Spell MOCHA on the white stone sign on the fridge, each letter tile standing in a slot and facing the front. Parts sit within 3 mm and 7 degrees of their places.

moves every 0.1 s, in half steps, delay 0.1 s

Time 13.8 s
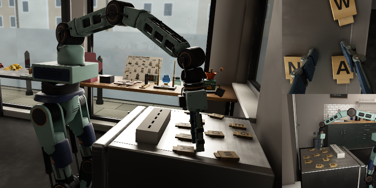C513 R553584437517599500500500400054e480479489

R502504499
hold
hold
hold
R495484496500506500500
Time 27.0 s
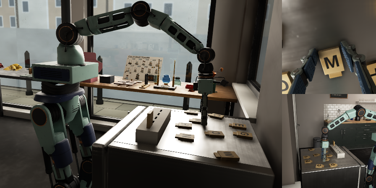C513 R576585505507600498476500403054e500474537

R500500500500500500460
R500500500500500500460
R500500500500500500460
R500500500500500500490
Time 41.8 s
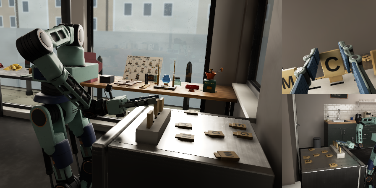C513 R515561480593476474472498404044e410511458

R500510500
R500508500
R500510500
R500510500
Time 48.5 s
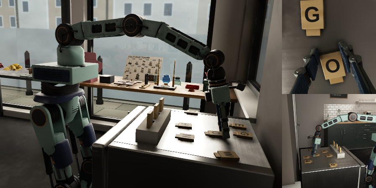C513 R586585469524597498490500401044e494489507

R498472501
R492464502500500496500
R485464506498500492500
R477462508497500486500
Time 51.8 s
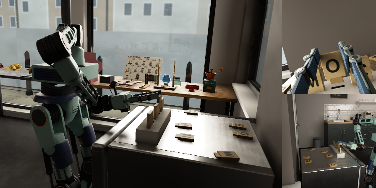C513 R518559494593474473472499404044e426513459

R501510502
R500508500
R502508499
R502508499
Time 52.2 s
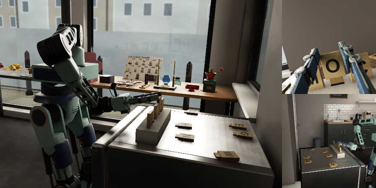C513 R518561494593474473472499404044e426514459

R500510500
R497510499
R500510500
R500510500500500504500
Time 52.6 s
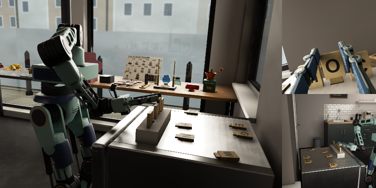C513 R518562494592473473472499404044e426516459

R502500499501500502500
hold
R500502500
hold
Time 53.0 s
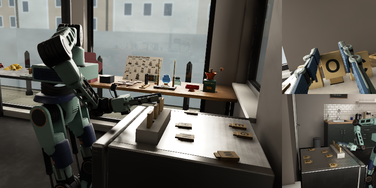C513 R519562494593473473472499404044e426516459

hold
hold
R500496500500500504500
R500492500
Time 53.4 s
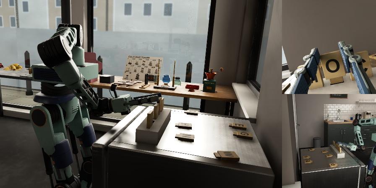C513 R519562494593473473472499404044e426516459

R500488500
R500490500
R500494500
hold
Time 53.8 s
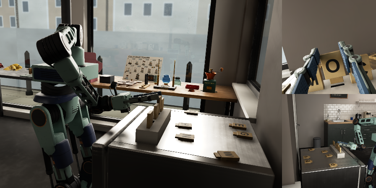C513 R518560494593475473472499404044e426513459

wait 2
R500502500
R498506501501498502500
R498508501
R498510501
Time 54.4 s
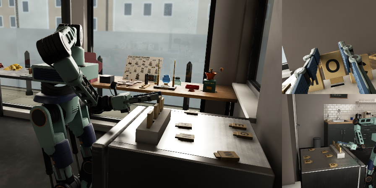C513 R518560494593475474472499404044e426513459

R500512500
R500512500
R500510500
hold
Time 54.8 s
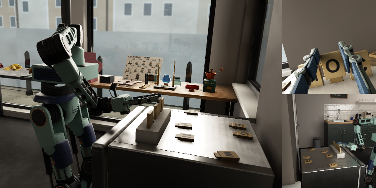C513 R518563494593475474473499404044e426515459

hold
hold
R500500500500500500510
R500500500500500500509
hold
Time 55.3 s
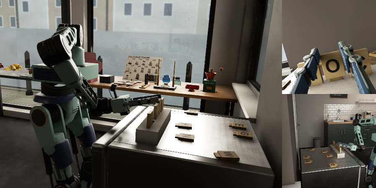C513 R518563494593475474473499404045e426515459

hold
hold
hold
hold
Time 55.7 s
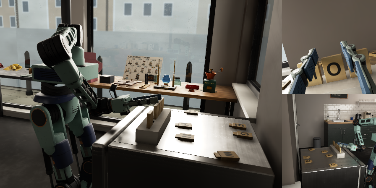C513 R518563494593475474473499404054e426515459

hold
hold
hold
hold
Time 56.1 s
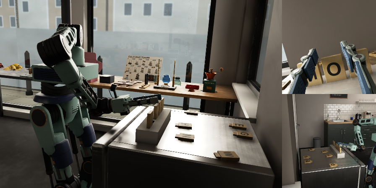C513 R518563494593475474473499404054e426515459

hold
R504484498503500505500
R510472497503500514500
R517476498505498525500
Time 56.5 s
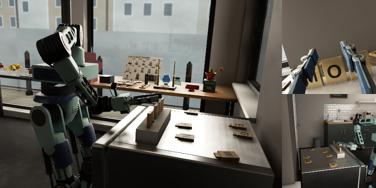C513 R519561493594479473473499404054e426513459

R524486498509498536500
R530494497511498544500
R533498498511498549500
R536502499513496552500e531344540
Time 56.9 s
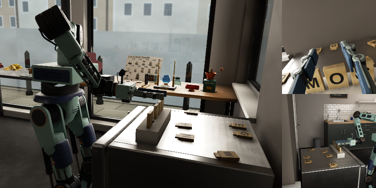C513 R525558493596508474474498403054e426492459

R538508498513496552500
R542512493511498553500
R542516493511500553500
R544518492512498555500
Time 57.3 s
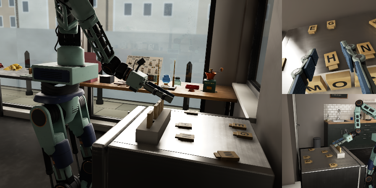C513 R533560492586546479478496403054e434460470

R545520494514498554500
R542518493512500551500
R539518497511500544500
R531514499509500536500
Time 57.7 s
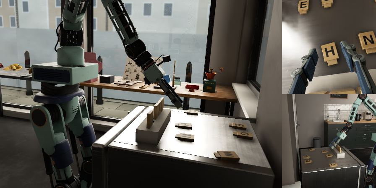C513 R543564490563576485480497402054e448439491

R524512498507500530500
R520508498506500524500
R518508499504500520500
R517514498504500523500
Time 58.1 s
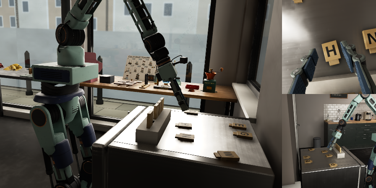C513 R549566490546588491481499402054e465434513

R520516496504498528500
R525518495506498531500
R528522494506500536500
R528526494506500536500
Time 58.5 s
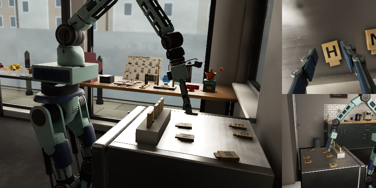C513 R554569489527596495483500402054e480441528

R528528496506498531500
R521530497505500522500
R517528498502500512500
R508516498500500504500
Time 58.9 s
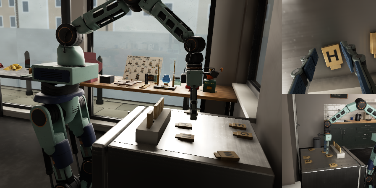C513 R560575489506600500483501401054e492458531

hold
hold
hold
R502516499
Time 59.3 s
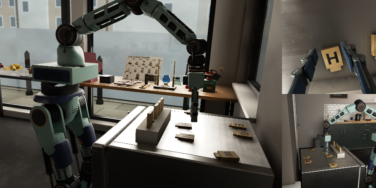C513 R560577489505600500483500401054e494461530

R501530497500498500500
R499534498
R500530500
R500522500
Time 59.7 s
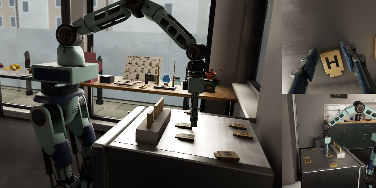C513 R560582488505600500484500401054e495464529

R500516500
R500508500
hold
R500500500
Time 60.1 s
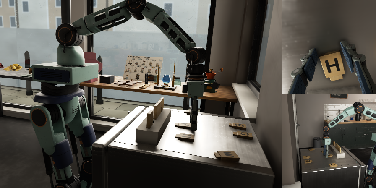C513 R560585488505600500484500401054e496467529

hold
R500500500500500500460
R500500500500500500460
R500500500500500500460
R500500500500500500460
R500500500500500500490
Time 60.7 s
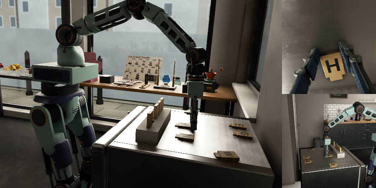C513 R560585488505600500484500401045e496467529

R500500500500500500490
R500500500500500500490
hold
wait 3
R500486500
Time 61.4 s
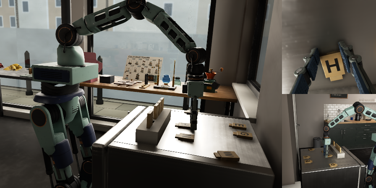C513 R560585488505600500484500401044e496467529

R498468501
R495446498500498496500
R487432493498494492500
R474418489497488481500
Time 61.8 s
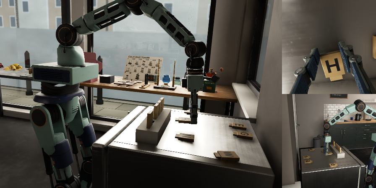C513 R560577488508600499485500401044e494462530

R462412484495480471500
R454414482498476462500
R453428480500476459500
R454442479500478459500
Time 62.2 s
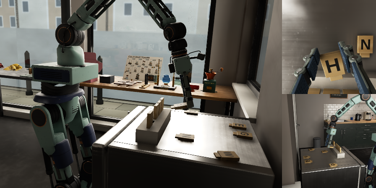C513 R551559485532595499500499400044e477439527

R454450479502482462500e393454429
R457456480504486466500
R458462482503488469500
R457466480502492467500
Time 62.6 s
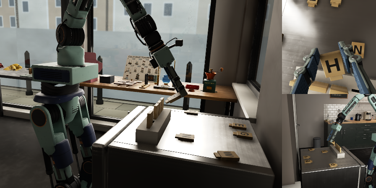C513 R541548480556582505511498401044e453428512

R454468479505494463500
R451468477506498458500
R447468474507504455500
R444472473505510451500
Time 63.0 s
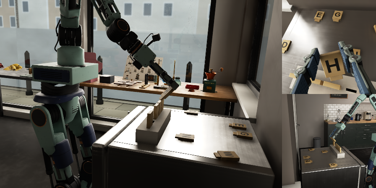C513 R531541476577563508512498401044e432427499

R445478475504516450500
R452488479501520452500
R455498481499524453500
R459508484497528454500
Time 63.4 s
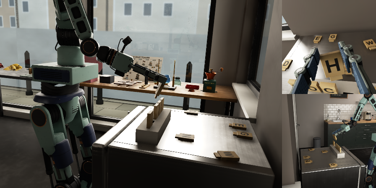C513 R519537471595531498498497400044e419433488

R465520485497528456500
R473542488495526462500
R479566491494522469500
R489574497497514481500
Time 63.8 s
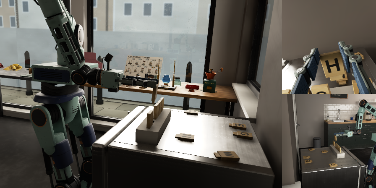C513 R512543467597501477477498403044e413458468

R496568502
R499552503
R501536502
R501520502
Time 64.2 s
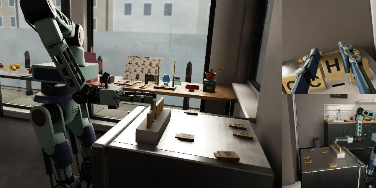C513 R511557467596495473473499404044e414481460

hold
R500500500
hold
hold
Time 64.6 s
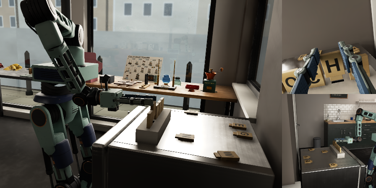C513 R511558467596496473473498404044e414483459

R502504499
R501508497501500497500
R501510497
R501508497
R500508500
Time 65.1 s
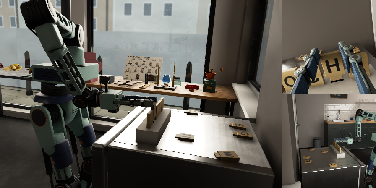C513 R511560467596495473473499404044e414485459

R500508500
R500508500
R500508500
R500506500
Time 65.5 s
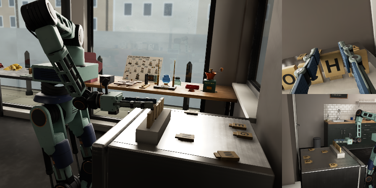C513 R511561467596495473473499404044e415487459

hold
hold
hold
R500500500500500500510
R500500500500500500509
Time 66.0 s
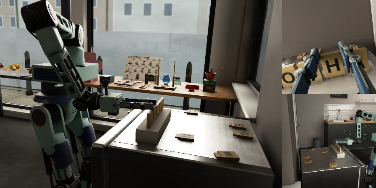C513 R511562467596495473473499404044e415487458

hold
hold
hold
hold
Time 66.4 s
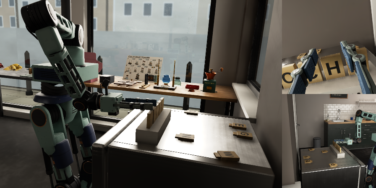C513 R511562467596495473473499404054e415487458

hold
hold
R494480506
R483462511500500500540
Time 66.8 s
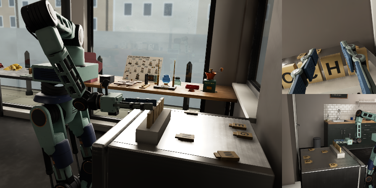C513 R511562467596495473473499404054e415487458

R466456525500500500540
R451460536500498500540
R444466540500500500540
R445474541500500500540
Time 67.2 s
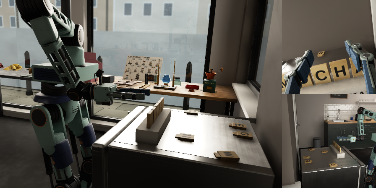C513 R503553473596496473473499404079e410479460

R456478533499500498540
R470482521499498498538
R485490510
hold
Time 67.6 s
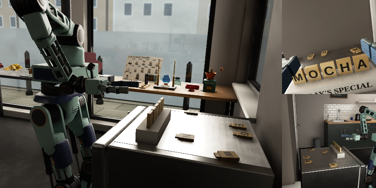C513 R494548479596496473473499404135e405475462

hold
hold
hold
hold
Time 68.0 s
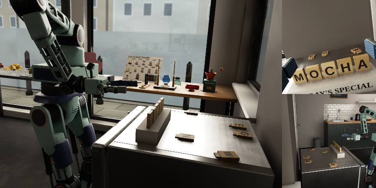C513 R494548480596495474474499404138e404474462

hold
hold
hold
hold
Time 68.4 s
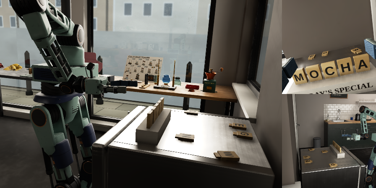C513 R494548479596495474474499404138e404474462

hold
hold
hold
hold
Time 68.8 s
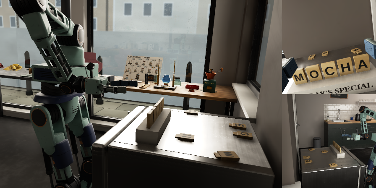C513 R494548479596495474474499404138e404474462

done
